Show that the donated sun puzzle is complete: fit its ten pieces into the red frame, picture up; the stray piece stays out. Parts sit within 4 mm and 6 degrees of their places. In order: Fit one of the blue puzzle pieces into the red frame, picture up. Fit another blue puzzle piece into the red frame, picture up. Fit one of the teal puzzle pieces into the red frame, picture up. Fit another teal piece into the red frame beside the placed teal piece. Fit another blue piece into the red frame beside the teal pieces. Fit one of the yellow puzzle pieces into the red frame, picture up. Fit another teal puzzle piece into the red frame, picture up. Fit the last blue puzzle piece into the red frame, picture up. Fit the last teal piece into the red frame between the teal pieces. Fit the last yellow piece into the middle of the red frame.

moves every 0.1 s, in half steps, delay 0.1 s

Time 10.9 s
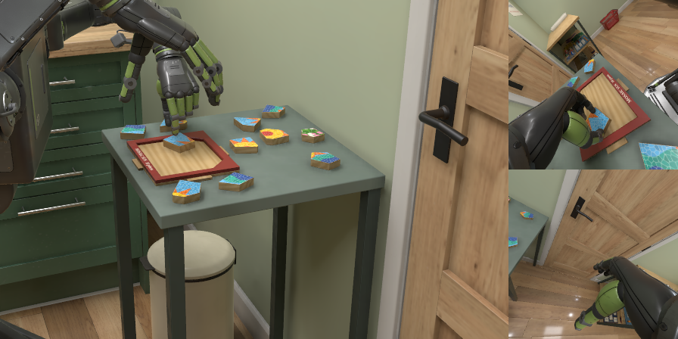C525 R474586495499600499599501511096t515488623i521606624m504606625r487607622l472604602e406580447 L460648625500600500463500593020t515479624i515429625m506457573r490460565l478461559e407603707

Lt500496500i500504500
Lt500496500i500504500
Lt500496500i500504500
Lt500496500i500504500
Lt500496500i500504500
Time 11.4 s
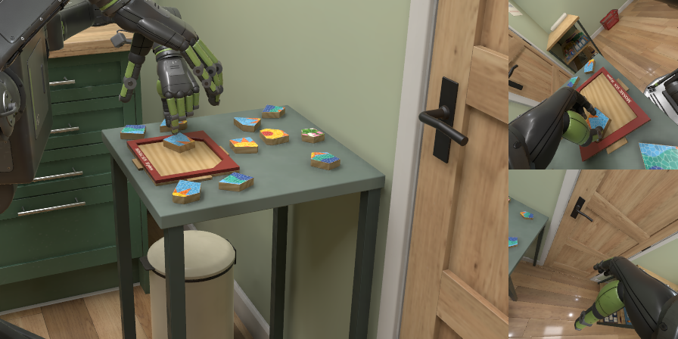C525 R474586495499600499599501511096t515488623i521606624m504606625r487607622l472604602e406580447 L460648625499600500463500593012t515473624i515435625m507457574r490460566l478461560e408603707

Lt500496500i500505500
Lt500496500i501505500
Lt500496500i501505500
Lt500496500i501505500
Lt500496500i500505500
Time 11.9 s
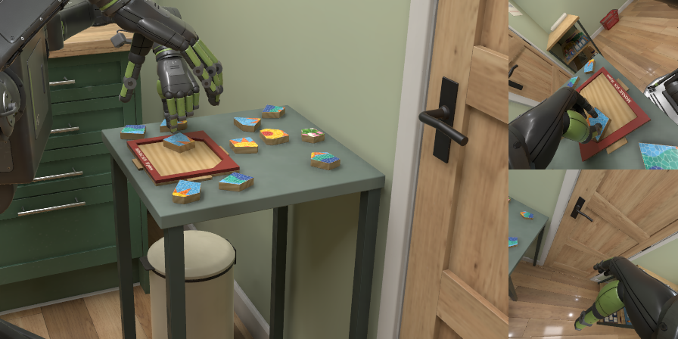C525 R474586495499600499599501511096t515488623i521606624m504606625r487607622l472604602e406580447 L460648625499600500463500593003t515467624i516442625m506457574r490460566l478461560e408603707

Lt500496500i500505500
Lt500496500i501505500
L500492500500504500500t500509500i499491500
L502472499500514500500t500522500i499479500
L505464497500530500500t500531500i499471500
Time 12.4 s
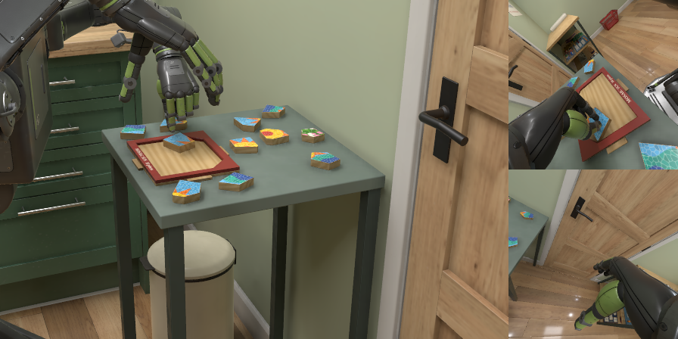C525 R474586495499600499599501511096t515488623i521606624m504606625r487607622l472604602e406580447 L460648625499600500464500593000t515464624i517446626m506457574r490460566l478461560e408603707

L508476494500552500500i499473500
L510492493500566500500
L512500492501572502500i500493499
L512500492499572503500
L512498492498572501500e570502461
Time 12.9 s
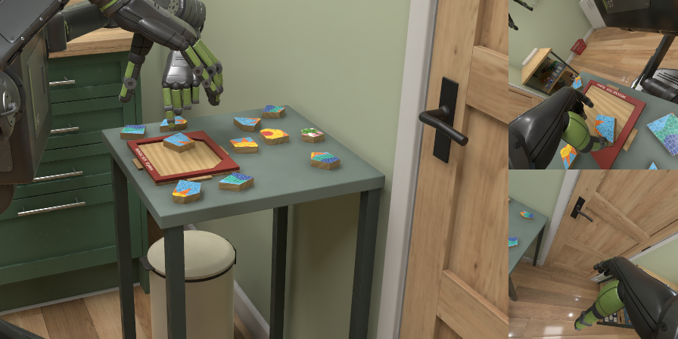C525 R474586495499600499599501511096t515488623i521606624m504606625r487607622l472604602e406580447 L463643623499600500512500599045t515495624i515412626m506457575r490460566l478461560e420603702

L512500492500572500500e568498457
L510504493500568500500e564502453
L508510494500558500500e551506459
L507514497500542500500e533508472
L502514499500524500500e520504482
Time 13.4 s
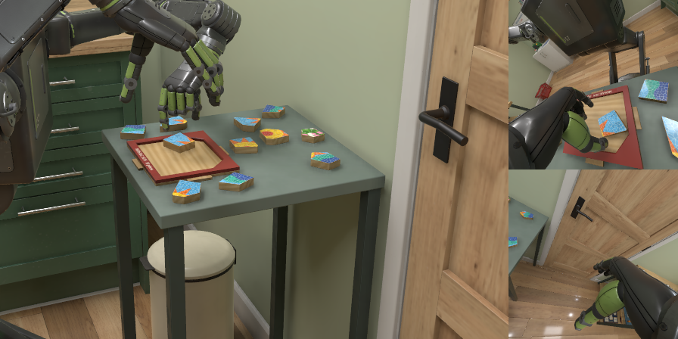C525 R474586495499600499599501511096t515488623i521606624m504606625r487607622l472604602e406580447 L466644621499600500568501573046t515495624i515412625m506457575r490460566l478461560e437605691

L500508500e505502496
hold
hold
hold
L488520517t500494500i500506500
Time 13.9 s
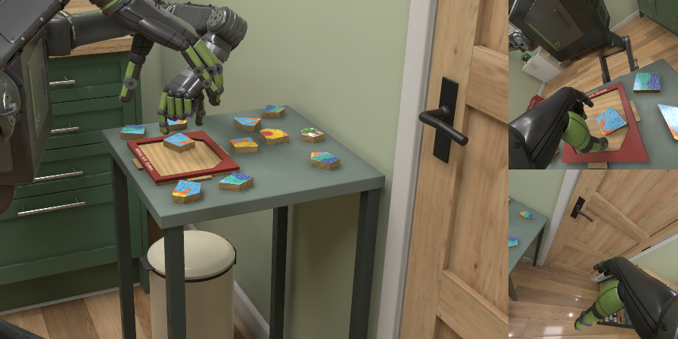C525 R474586495499600499599501511096t515488623i521606624m504606625r487607622l472604602e406580447 L466646620499600500576501565046t515495624i515412625m506457575r490460566l478461560e439605689

L480542529
L484540523t500495500i500506500
L493526508t500496500i500505500
L499516503t500496500i500505500
L500508500i500505500
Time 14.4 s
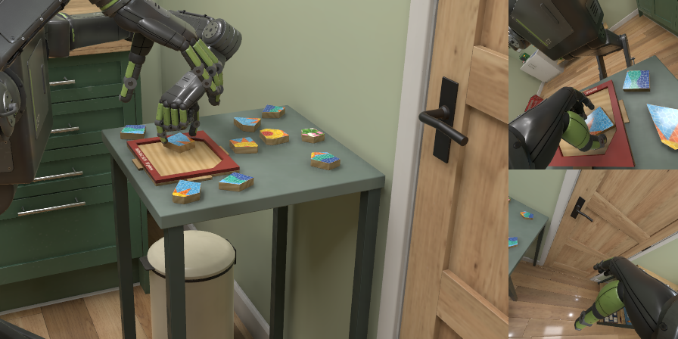C525 R474586495499600499599501511096t515488623i521606624m504606625r487607622l472604602e406580447 L463654624499600500576501565036t515489624i515419625m506457575r490460566l478461560e435609692

L500502500t500496500i500505500
Lt500496500i500505500
Lt500501500i499500500
Lt500497500i500504500m500500499r500500499l501500499
Lt500495499m500500497r500500497l501500497
L498496501t501494499i501506499
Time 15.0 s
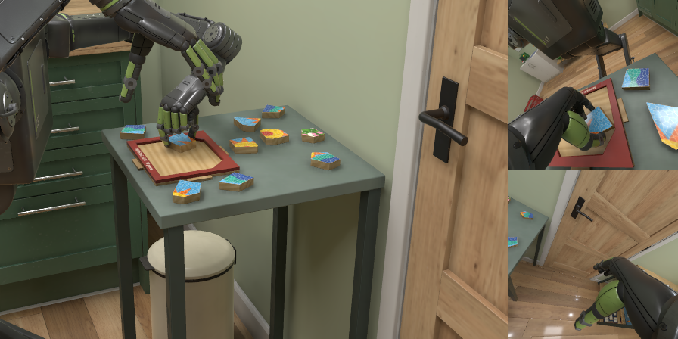C525 R474586495499600499599501511096t515488623i521606624m504606625r487607622l472604602e406580447 L464655624498600500576501565029t515485624i515425626m506456574r490460566l479461559e435610692

L498482501i501506499m500500497r500500497l500500497
L499468503498504501500t500494500m500500497r500500497
L495458504500516500500m500500497l500499498
L493460503500530500500m500500497r500499498
L488476503500550500500e527484477
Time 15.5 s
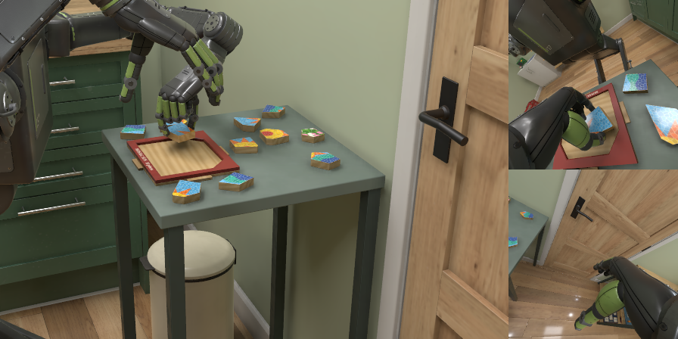C525 R474586495499600499599501511096t515488623i521606624m504606625r487607622l472604602e406580447 L463648625499600500581501559029t515485624i515425625m507456569r490460561l479460555e436608691

L486496504502562499500e532488470
L488508503502554499500e524492476
L493512503500534500500e516488486
L496510502500516500500e506490495
L496504502e502498499
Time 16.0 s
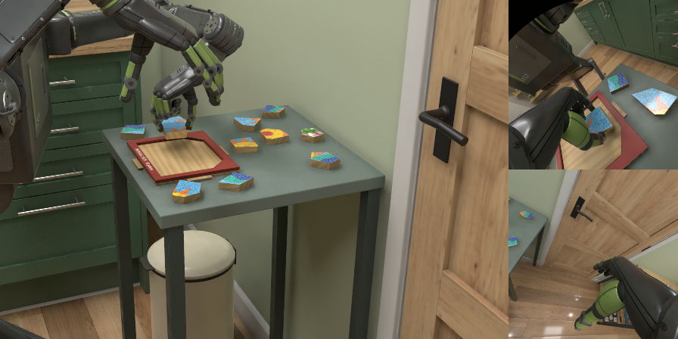C525 R474586495499600500599501511096t515488623i521606624m504606625r487607622l472604602e406580447 L461649625499600501598501521029t515485624i515425625m507456567r490459560l479460555e442604685

Le498498501
L499498503
hold
hold
hold
L496514502497498499500
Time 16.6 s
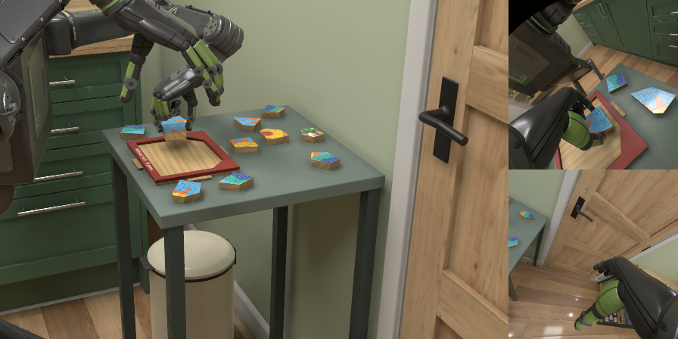C525 R474586495499600500599501511096t515488623i521606624m504606625r487607622l472604602e406580447 L461649625499600501598501520029t515485624i515425625m507456567r490459560l479460555e443604685

L495528503496496500500
L495528503
L497520503
L497510503
L496502506
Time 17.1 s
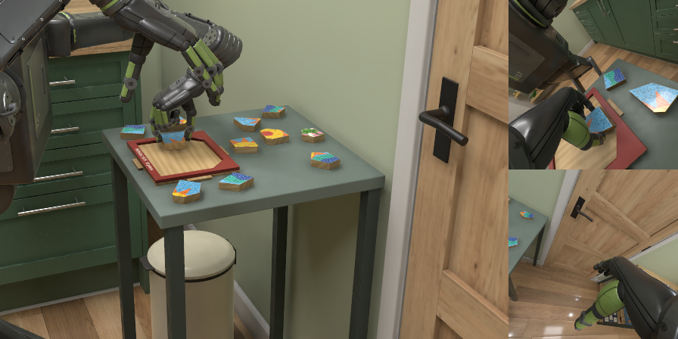C525 R474586495499600499599501511096t515488623i521606624m504606625r487607622l472604602e406580447 L460655625499600499598501522029t515485624i515425625m507456567r490459560l479460554e442607686

L498502505
L499504503
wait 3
L499500503t500497500i500503500
L497498503t500501500i500501500
L496498506t500502500i500498500
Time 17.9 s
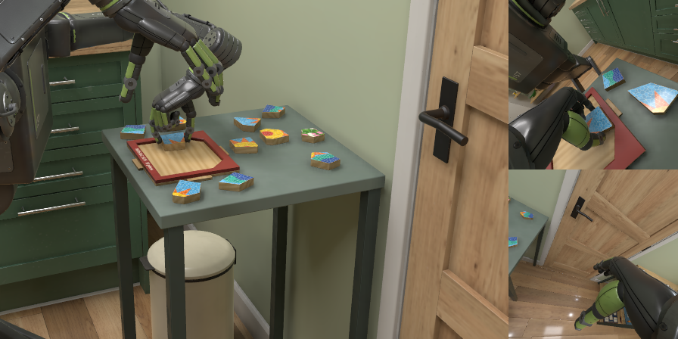C525 R474586495499600500599501511096t515488623i521606624m504606625r487607622l472604602e406580447 L460656626499600499598501522029t515485625i515425625m507456567r490459560l479460554e441607687

L498496505t500504500i500496500
L498488501t500510500i500488500m500500502r500500501l500500501
L502478499500498500500t500508500i500489500m500500504r500500502l500501502
L514466507500488500500m500500505l500502503
L532454521500476500500t501501500m500500504r500500502e493474510
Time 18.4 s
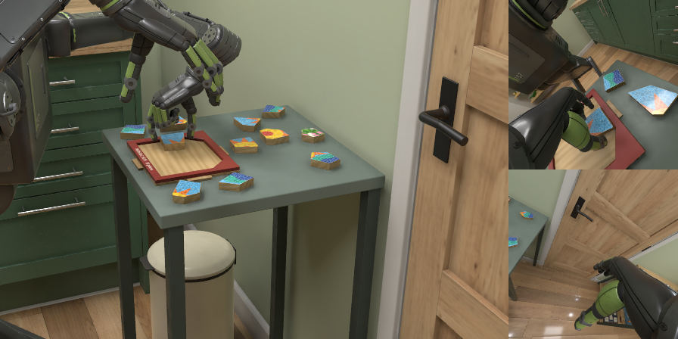C525 R474586495499600500599501511096t515488623i521606624m504606625r487607622l472604602e406580447 L460653626499600499598501522043t514494625i515414626m507457569r491459561l479460555e441607687

L553458539500456500500m500500503r500500502l500500502e484476514
L573470554501440502500t500499500e482486517
L584484563501432502500r499500502l501500502e484494514
L588492563502430499500e489494509
L588500561502430499500r500500502l500500501e494498505
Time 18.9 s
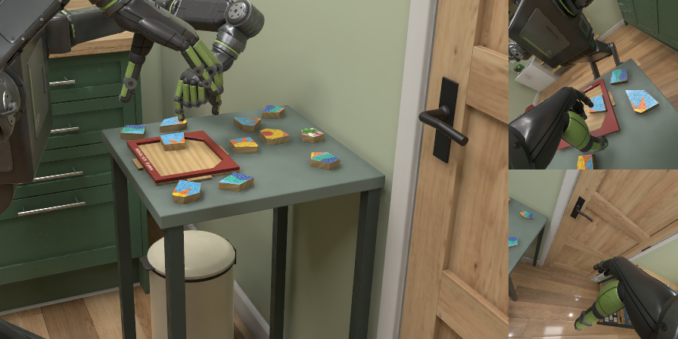C525 R474586495499600500599501511096t515488623i521606624m504606625r487607622l472604602e406580447 L476644637498600499579502562045t515495625i515412625m507457574r490459564l479461559e438602690

L587500559502430499500e498498501
L582504559502432499500e504502498
Re502500499 L575508553501438497500e505502496
L558514539501456497500
L535516523502472499500
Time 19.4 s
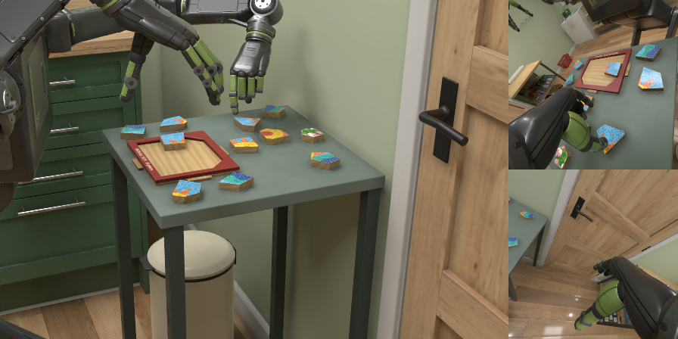C525 R474586495499600499599501511096t515488623i521606624m504606625r487607622l472604602e406580447 L499645653498600500527501596045t515494625i515412625m507457574r490459566l478461560e438602690

L513510509
L502502504501496497500
L498498501
hold
hold
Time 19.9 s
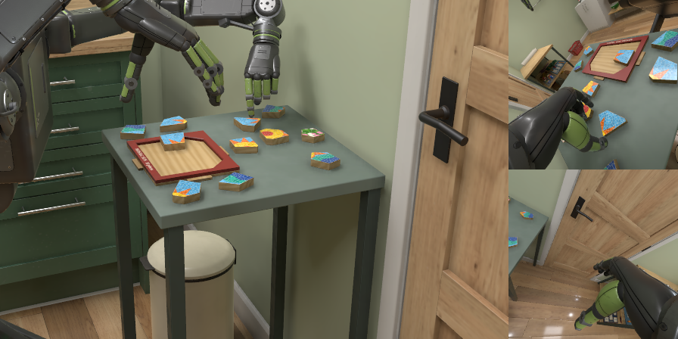C525 R474586495499600499599501511096t515488623i521606624m504606625r487607622l472604602e406580447 L504648656499600500514500599045t515494625i515412625m507457574r490459566l478461560e438603690

hold
hold
L497498499
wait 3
L482522504498500501500t500496500i500505500
L468542506
L476540505497500499500i500505500
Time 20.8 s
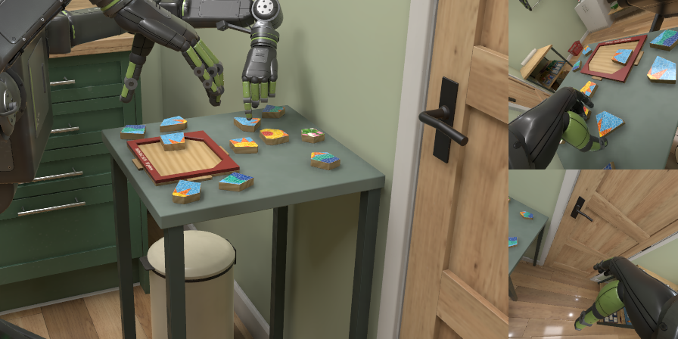C525 R474586495499600500599501511096t515488623i521606624m504606625r487607622l472604602e406580447 L501651656498600500514501599041t515492625i515415625m507457574r490459566l478461560e437604691

L490526502t500497500i500505500
L497514499t500497500i500505500
L499506498t500497500i500505500
L500502500t500497500i500505500
Lt500496500i500505500
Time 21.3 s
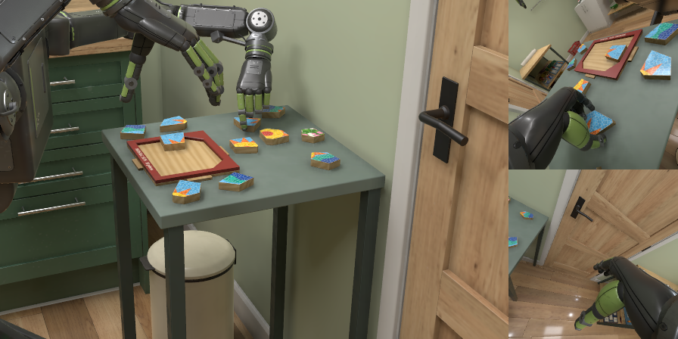C525 R474586495499600499599501511096t515488623i521606624m504606625r487607622l472604602e406580447 L500657656499600499514501599033t515488625i515423625m507457574r490459566l478461560e434607693

Lt500496500i500505500
Lt500496500i500505500
Lt500498500i500502500
Lt501495499i501505499m500500498r500500498l501500498
Lm500500497r500500497l501500497
L498496501t500493499i500506499m500500497
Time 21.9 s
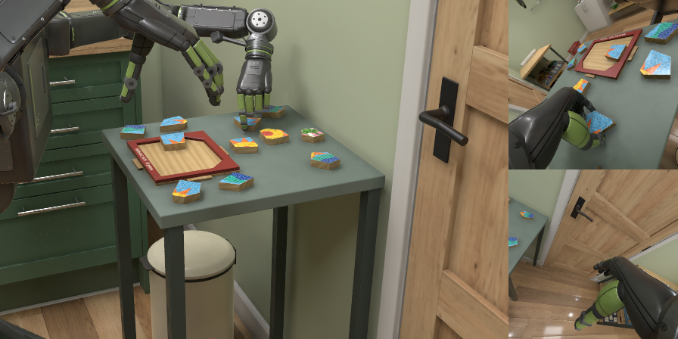C525 R474586495499600499599501511096t515488623i521606624m504606625r487607622l472604602e406580447 L500657657499600499514501599028t515485624i515427625m507457573r490459565l479461559e434608693

L498482501m500500497r500500497l500500498
L497466499500498500500m500500497r500500497l500499498
L493456490500490500500t501494500m500500497e489478509
L491456480500476500500e478476519
L486466465501456502500e462482527
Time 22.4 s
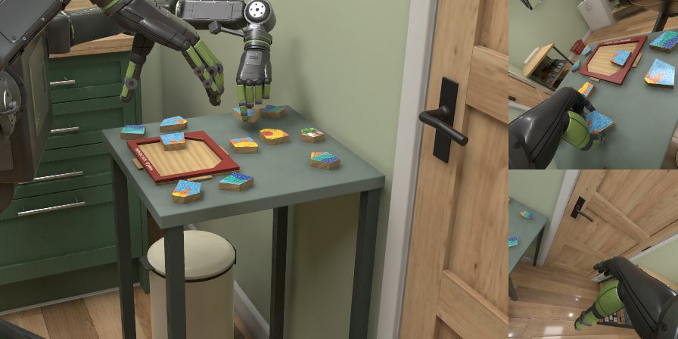C525 R474586495499600499599501511096t515488623i521606624m504606625r487607622l472604602e406580447 L499650655499600499509501600028t515485624i515427625m507456568r490459561l479460555e433605694

L480478452501440502500e453490533
L479488444502434499500e449490532
L480494443502430499500e454486525
L480500443500428500500e465482519
L478500442498430501500e476482511
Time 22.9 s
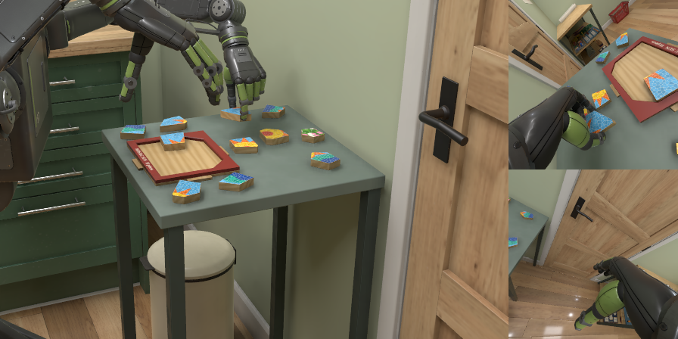C525 R474586495499600499599501511096t515488623i521606624m504606625r487607622l472604602e406580447 L495647642499600500453499588027t515485625i515427625m507456568r490459561l479460555e422601701

L480496443498432501500t499494499i501506499r499499499l500499499e494474501
L481500445500434500500e508476494
L482496447500434500500e525486486
L482498447498434501500e540490477
L484498446500432500500e558488464
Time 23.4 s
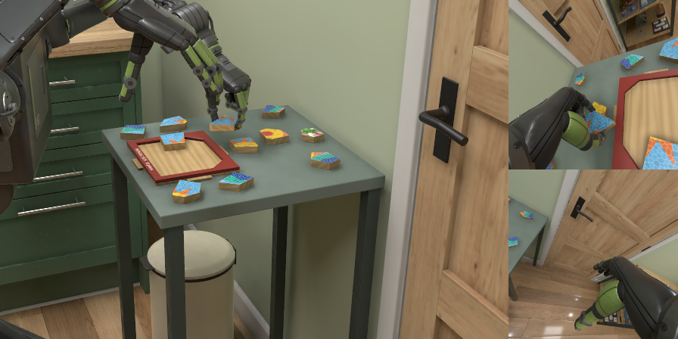C525 R474586495499600499599501511096t515488623i521606624m504606625r487607622l472604602e406580447 L489646626499600500411499545027t514485624i515427625m507456568r490458560l478459554e422595701

L483498444500428500500e576484445
L482498442499428498500e585482430
L482498442499430498500e588478413
L481500445500432500500
L484502450500434500500
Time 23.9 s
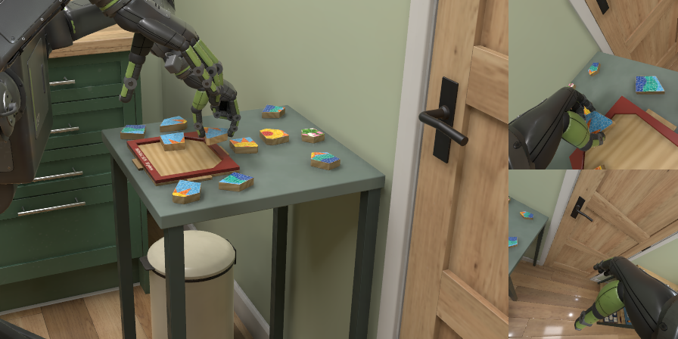C525 R474586495499600499599501511096t515488623i521606624m504606625r487607622l472604602e406580447 L484646610500600500402500482027t514485624i515427625m507456568r490458560l478459554e442591685

L487506462500448500500
L490512474498468501500e530492442
L493512490498484501500e513488470
L496504500500494500500
hold
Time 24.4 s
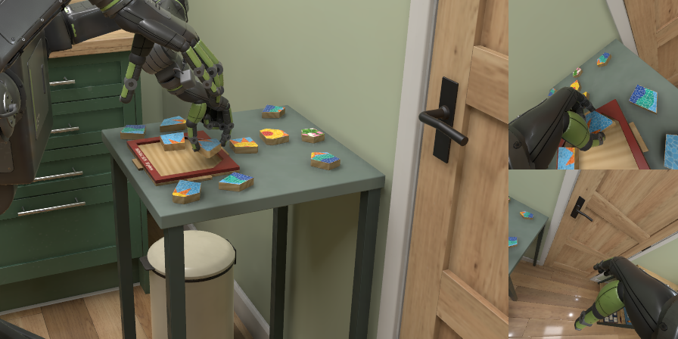C525 R474586495499600500599501511096t515488623i521606624m504606625r487607622l472604602e406580447 L482649603500600500413500450027t514485624i515427625m507456568r490458560l478459554e454589667

hold
L503514501502500499500
L503530501503498497500
L501530502
L499518503
